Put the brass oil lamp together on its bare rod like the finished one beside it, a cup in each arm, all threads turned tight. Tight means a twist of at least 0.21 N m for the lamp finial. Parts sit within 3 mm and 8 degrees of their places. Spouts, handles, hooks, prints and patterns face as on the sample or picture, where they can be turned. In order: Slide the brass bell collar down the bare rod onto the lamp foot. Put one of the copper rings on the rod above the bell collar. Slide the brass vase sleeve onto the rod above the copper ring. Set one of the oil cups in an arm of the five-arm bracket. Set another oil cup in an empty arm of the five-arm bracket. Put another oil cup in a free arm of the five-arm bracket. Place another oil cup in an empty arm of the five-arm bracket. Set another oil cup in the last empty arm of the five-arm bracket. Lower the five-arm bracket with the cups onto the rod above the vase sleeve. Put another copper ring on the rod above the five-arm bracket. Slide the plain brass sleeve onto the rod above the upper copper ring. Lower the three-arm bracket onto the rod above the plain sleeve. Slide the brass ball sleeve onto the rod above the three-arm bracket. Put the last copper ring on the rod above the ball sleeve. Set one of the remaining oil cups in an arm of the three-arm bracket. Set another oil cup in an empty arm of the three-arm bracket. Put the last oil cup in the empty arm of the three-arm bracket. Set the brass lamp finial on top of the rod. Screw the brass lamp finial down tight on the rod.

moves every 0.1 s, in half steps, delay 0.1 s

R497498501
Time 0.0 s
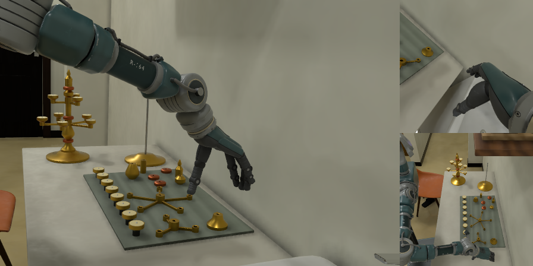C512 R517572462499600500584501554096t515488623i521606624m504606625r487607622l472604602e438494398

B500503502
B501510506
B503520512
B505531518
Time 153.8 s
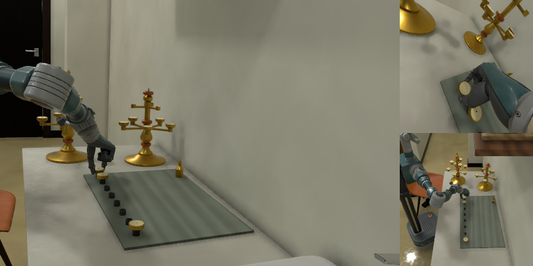C512 R422614611500600500546500589021t515521624i515570625m506544564r490541558l479541552e412533513

R498462504
R503446508r500502499l500501499
R515432521500502500500
R528424536500504500500
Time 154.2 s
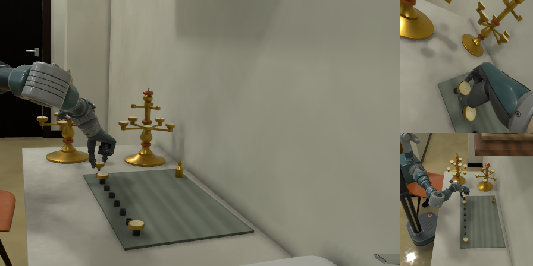C512 R423607611500600500546500589022t515521624i515570625m506545563r490542556l478541551e411531511

R538420549500504500500
R543422553500506500500
R547424554500506500500
R549426555500506500500
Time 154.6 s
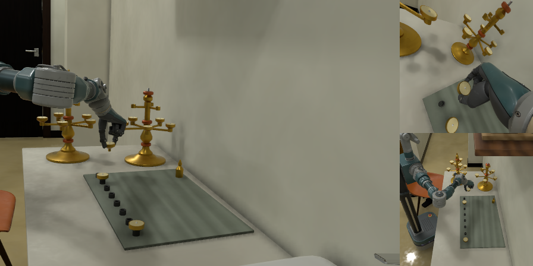C512 R432589622500600500550500587022t515521624i515570625m506545563r490543556l478542550e417535520

R549428555500506500500
R548428557501508498500e530504563
R550430558501508498500
R551432560501506498500
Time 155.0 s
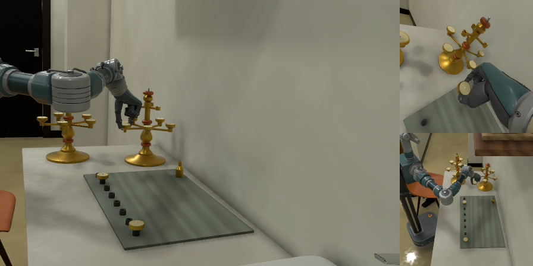C512 R444573635500600500554500584022t515521624i515570625m506545563r490543556l478542550e423536534

R552436563500506500500
R551440565500506500500
R551446569501506498500
R552452574501508498500
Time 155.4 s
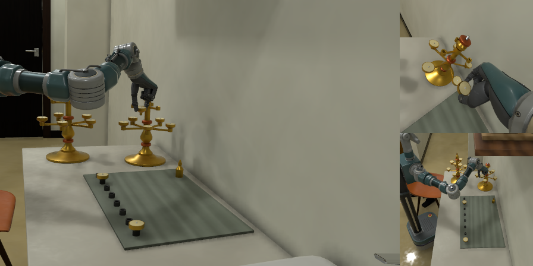C512 R454561647499600500557501582022t515521624i515570625m506545563r490543556l478542550e427536548

R547462574
R540476571501504498500
R530488558e493482569
R520496541
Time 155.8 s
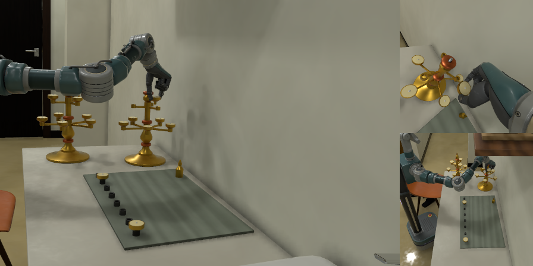C512 R466553664499600500561501580022t515521624i515570625m506545563r490543556l478542550e428532572

R510498522
R503500508
hold
hold
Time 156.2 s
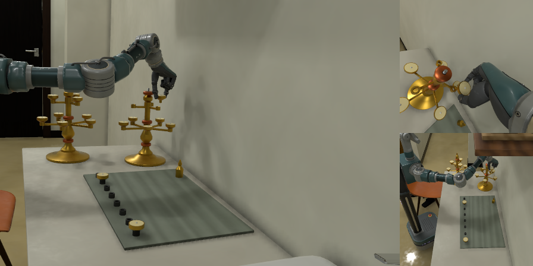C512 R469553669500600500561500579022t515521624i515570625m506545563r490543556l478542550e427531575

R496500498
R493504501
R489508506
R485514509
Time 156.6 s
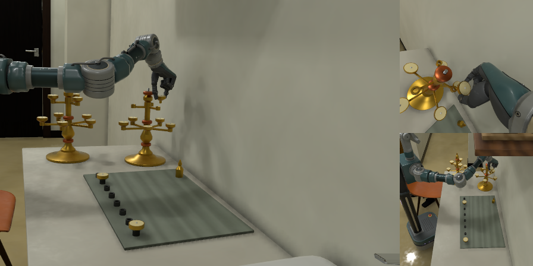C512 R468554669500600500561500579022t515521624i515570625m506545563r490543556l478542550e427532575

R485518509
R490518504
R493516501
R496514498
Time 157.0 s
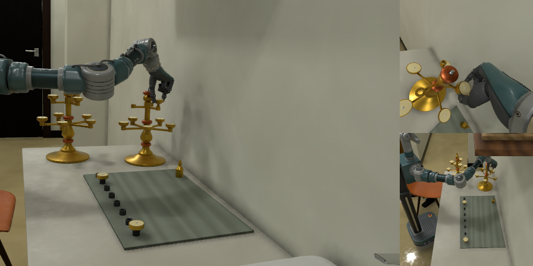C512 R466558671500600500561500579022t515521624i515570625m506545563r490543556l478542550e427534575

R496514498
R496508498
hold
R498500499
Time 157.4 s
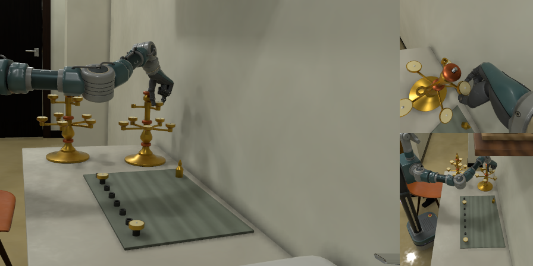C512 R466560671500600500561500579022t515521624i515570625m506545563r490543556l478542550e427535575

hold
hold
Rt501513497i502488497
R496498500t500505499i500495499
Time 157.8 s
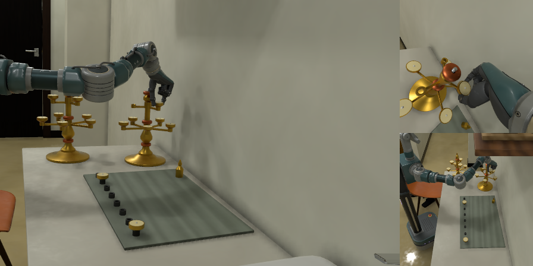C512 R466561671500600500561500579022t515521624i515570625m506545563r490543556l478542550e427535575

R496496500t500499500i500501500
R496494498t500499500i500501500
R496484498t500498500i500502500
R495472496t500498500i500502500
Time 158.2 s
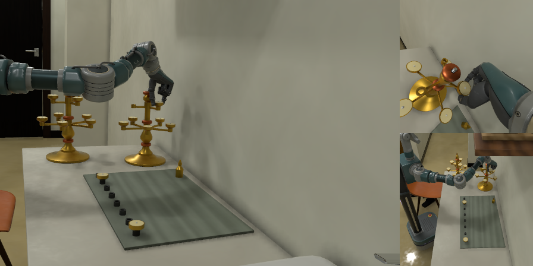C512 R466559671500600500561500579025t515519624i515572625m506545563r490543556l478542550e427534575

R489458485498496499500t500496500i500505500m500500501
R481452468499492497500t500491500i500510500m500499505r500499502l500499501
R472460447498486495500t500491500i500511500m500498507r500498506l501498505
R465476429496478494500m500499507r500498505l500498504
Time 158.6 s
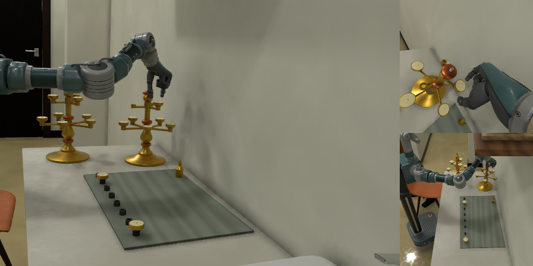C512 R463551664502600499556500583037t515511624i515582625m506543568r490542558l478541552e428532570

R458498419495472491500m500500506r500498504l501499506e502506412
R453520415494468489500r500498503e498510402
R453538415494468489500r500499503l501500504e490512398
R456550419495468491500m500500501l500500502
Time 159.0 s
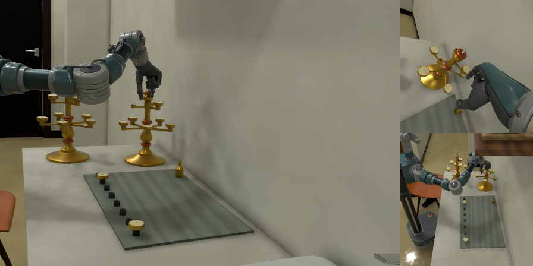C512 R454554646511599497536499593041t515508624i515585625m506543573r490539563l479539558e427534549

R456558423496466490500r500500502
R457562426496466490500r500500502
R459564427498468490500
R460568429498468488500r500501501
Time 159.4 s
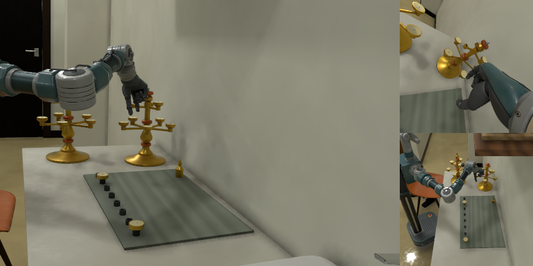C512 R446567630519598498512500599041t515508624i515585625m506543574r490539566l478539559e421535528

R462570430498466488500
R462570430500466489500
R463572433500468489500
R463572433501468487500
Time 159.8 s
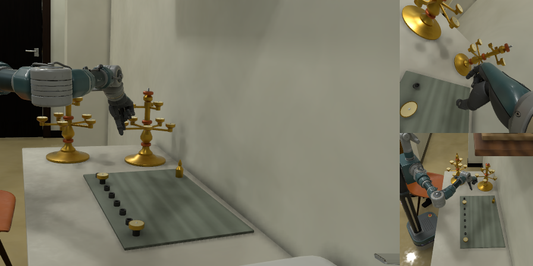C512 R438583615528596503487500599041t515508624i515585625m506543574r490540566l478539559e411531511

R463572433503468488500
R465570433502468490500e455480453
R469564439501474492500e461488460
R472556447502482494500
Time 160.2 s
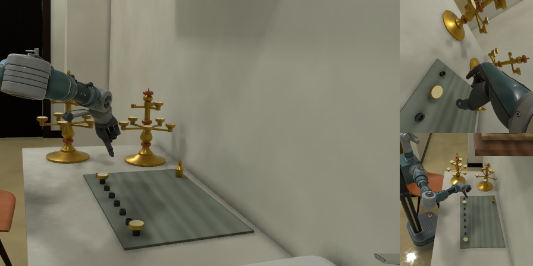C512 R431598601534593512466500594041t515508624i515585625m506543574r490540566l478539559e401526500

R479540463
R486526477500496500500
R491512490
hold
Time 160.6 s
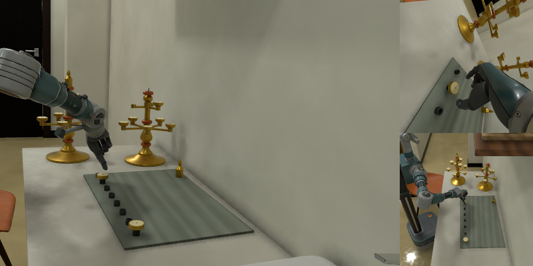C512 R428604595534593515461500592041t515508624i515585625m506543574r490540566l478539559e397525497

hold
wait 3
R498498504
hold
R497500501
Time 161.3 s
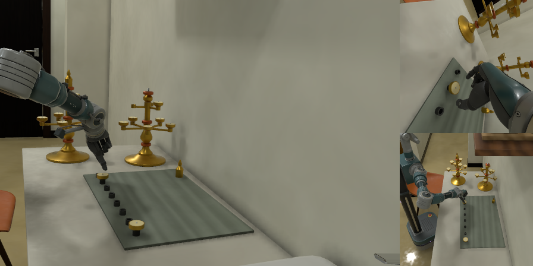C512 R428604595534593514461500592041t515508624i515585625m506543574r490540566l478539559e398525498

hold
R497500501t500502500i500497500
R497508501t500504500i500495500
R497520501499500497500t500504500i500495500
R499532502t500504500i500495500
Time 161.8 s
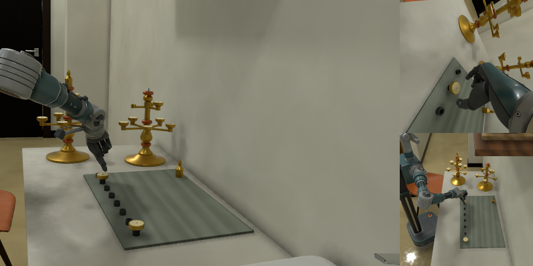C512 R428607595535593514461500592036t515511624i515581625m506543574r490540566l478539559e398525498

R499540502t500504500i500495500
R497536503i500495500
R497524503t500504500i500495500
R497510501t500504500i500495500
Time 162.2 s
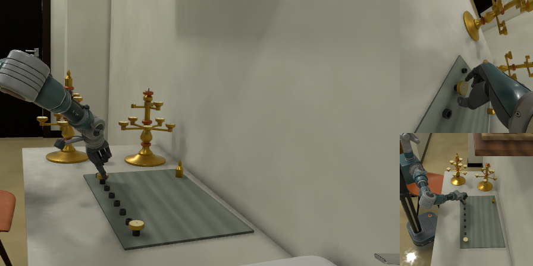C512 R429614595535593514461501592029t515515624i515575625m506543574r490540566l478539559e402526501

Rt500504500i500495500
Rt500504500i500495500
R497500501t500504500i500501500
Rt500505500i500501500
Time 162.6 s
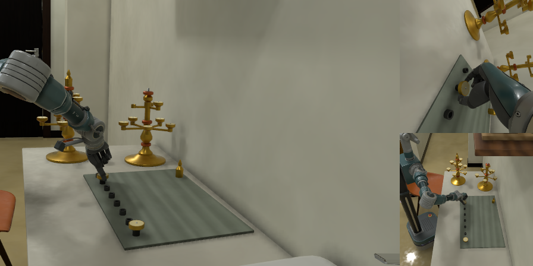C512 R429614595535593514461501592024t515519624i515572626m506543574r490540566l478539559e402526501

Rt500503499i500495499
Rt500507499i501487498m500500498r500500498l501500499
Rt501511498i502482496m500500497r500500497l501500497
Rt501513497m500500497r500500497
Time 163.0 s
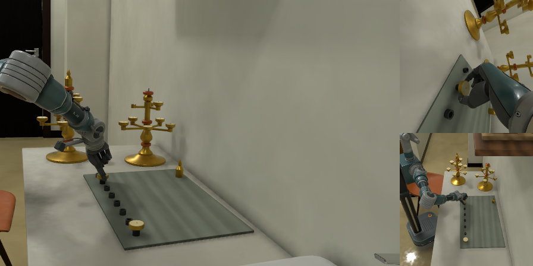C512 R429615595535593514461501592022t515521624i515571625m507543573r490540565l479539559e402526501

Rt501515497i502484496m500500497r500500497l501500497
R497496501m500500497r500500497
R497486501t501514497m500500497r500500497l500500498
R497470501m500500497r500500497l500500498
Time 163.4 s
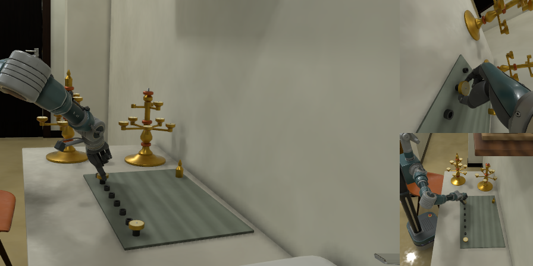C512 R429614595535593514461501592021t515521624i515570625m507543569r490540561l479539555e402526501

R499452508
R500436520m500500497r500501497l500501498
R503424540
R507416557
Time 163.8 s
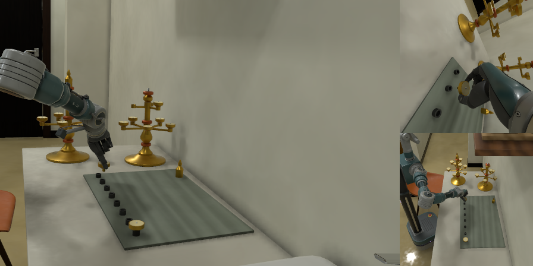C512 R429601599535593514461501592021t515521624i515570625m507543565r491541558l479540552e400525500

R508418568m500501498r499501499l500501499
R510422574502502501500
R511426578
R509428582m500501499r500502499l500501499
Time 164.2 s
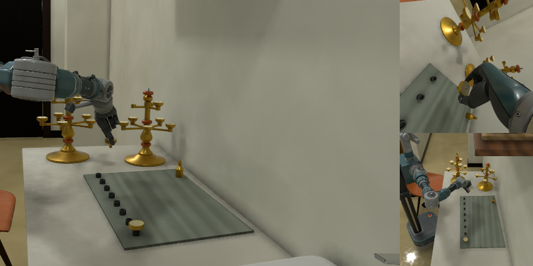C512 R432584615535593514462500593022t515521624i515570625m507544563r490541557l478541552e409530508

R510432584
R509436586
R510440589
R510442591e543510594
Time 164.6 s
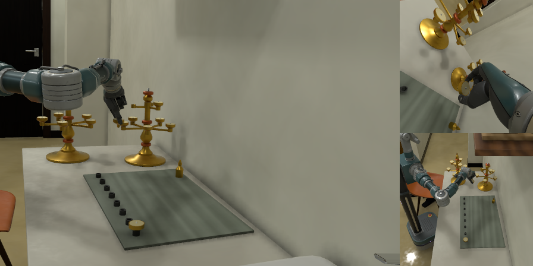C512 R435570634534593514462500592022t515521624i515570625m507545562r490543556l478542551e420536526

R510444591e536502595
R510446591e529498597
R509450593
R508454594
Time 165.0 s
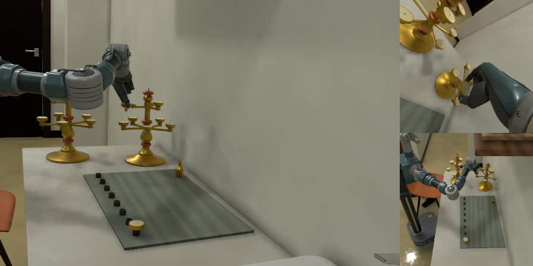C512 R438558654534593514462500592022t515521624i515570625m507545562r490543556l478542551e427535549

R508460590
R508468579
R504478558
R502488538
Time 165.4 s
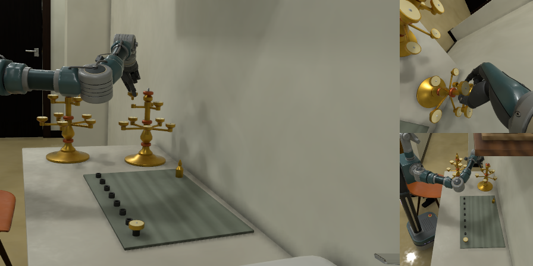C512 R441552672535593514462500592022t515521624i515570625m507545562r490543556l478542551e428534568

R500494515
R498498504
hold
hold
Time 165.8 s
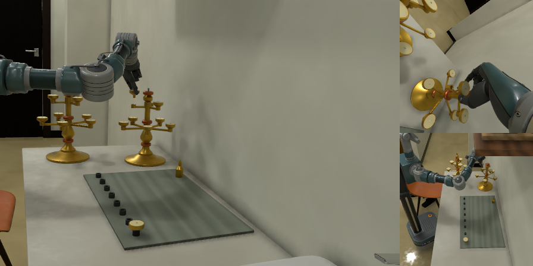C512 R441551674535593514462500592022t515521624i515570625m507545562r490543556l478542551e428533570

hold
hold
R496498498
R495498496
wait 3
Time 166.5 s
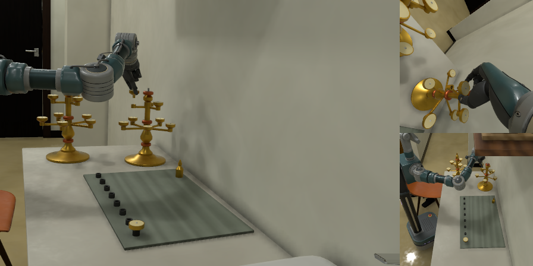C512 R441551674535593514462500592022t515521624i515570625m507545562r490543556l478542551e428533570

R497510501
R497520503
R497528503
R495528502
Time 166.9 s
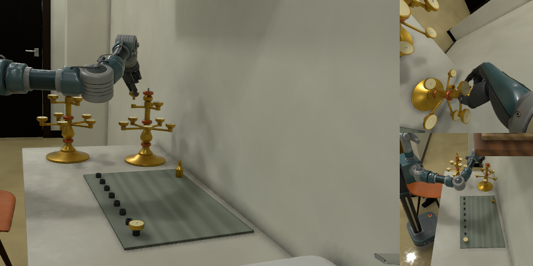C512 R441554674535593514462500592022t515521624i515570625m507545562r490543556l478542551e428535569

R496526500
R496518500e500502494
R496514498
R498512499
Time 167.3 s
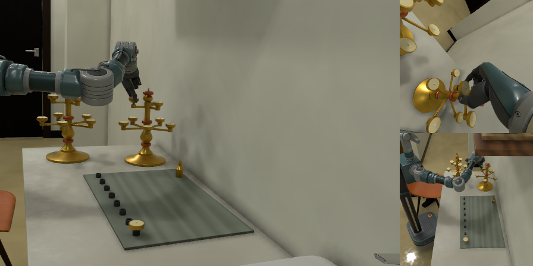C512 R441560674535593514462500592022t515521624i515570625m507545562r490543556l478542551e428536568

hold
hold
hold
Rt500511498i502489498
Rt500504499i501496499
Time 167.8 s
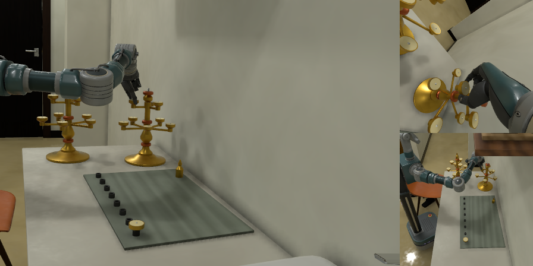C512 R441561674535593514462500592022t515521624i515570625m507545562r490543556l478542551e428537568

R496498498t500499500i500501500
R496494498t500499500
R496484498t500498500i499502500
R497472497t501498500i500502500
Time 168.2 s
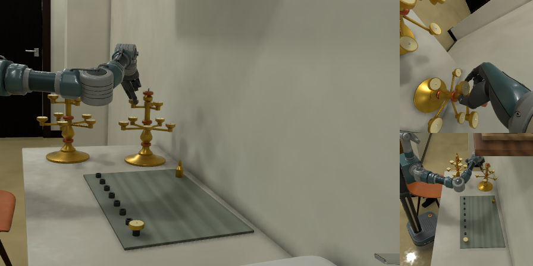C512 R441560674535593514462500592025t514519624i515572625m507545562r490543556l478542551e428536568

R500458480t500495500i500507500m500499502r500499501l500499501
R505450457t500490500i500511500m500499506r500499502l501497503
R513460427500502500500i500511500m500500507r500498506l501497504
R515476407500504500500m500500506r500499504l501499505
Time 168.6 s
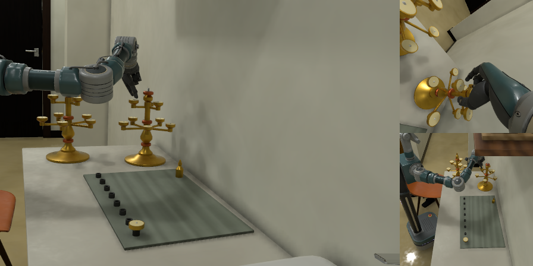C512 R442552668535593514462500592036t515512624i514581625m507544566r490542558l478540553e428534561

R517494397500508500500m500500506l500500504
R515508396500514500500r500498503l500500502
R515518398500524500500r500498503l500500502
R516524398499530502500m500500501r500499503
